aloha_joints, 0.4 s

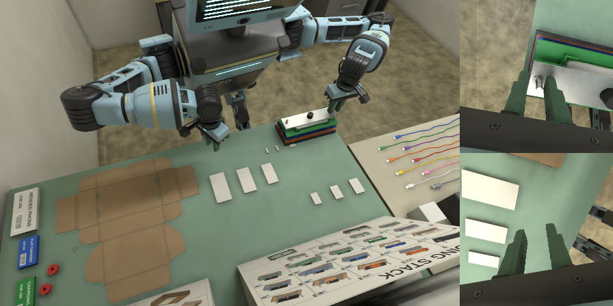R joints 148 47 -101 129 -69 86 -34, 377 -178 136, 0 0 -100, -91 -41 0, 26. L joints 125 75 -84 134 -82 97 -125, 368 318 92, 0 0 -100, -8 -100 0, 22. Torso joints 364. Base. Camera 849 -302 867, -49 19 -85, 37 93 0
[2.181, 1.303, -1.462, 2.334, -1.425, 1.693, -2.183, 0.20, 2.579, 0.818, -1.761, 2.253, -1.212, 1.499, -0.599, 0.24, 0.364, 0.000, 0.000, 0.000]

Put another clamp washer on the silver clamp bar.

[2.180, 1.297, -1.460, 2.338, -1.424, 1.694, -2.173, 0.19, 2.579, 0.819, -1.761, 2.254, -1.212, 1.499, -0.599, 0.24, 0.364, 0.000, 0.000, 0.000]
